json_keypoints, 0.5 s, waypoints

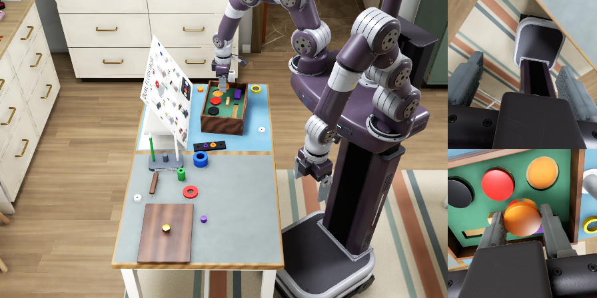R 191 -528 950, 0 1 -100, -65 -76 -1, 45. L 352 192 1117, -1 0 -100, 0 -100 0, 94. Base. Camera 1059 844 2190, -38 -60 -70, -84 54 0
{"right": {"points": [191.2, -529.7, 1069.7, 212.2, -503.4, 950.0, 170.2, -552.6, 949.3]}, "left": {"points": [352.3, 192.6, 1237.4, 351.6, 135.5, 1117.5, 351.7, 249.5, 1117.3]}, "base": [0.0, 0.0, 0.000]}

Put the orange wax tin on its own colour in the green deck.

{"right": {"points": [191.9, -574.9, 1038.0, 210.3, -552.2, 918.0, 172.5, -596.4, 917.9]}, "left": {"points": [352.4, 192.1, 1237.4, 351.8, 135.1, 1117.4, 351.9, 249.1, 1117.4]}}
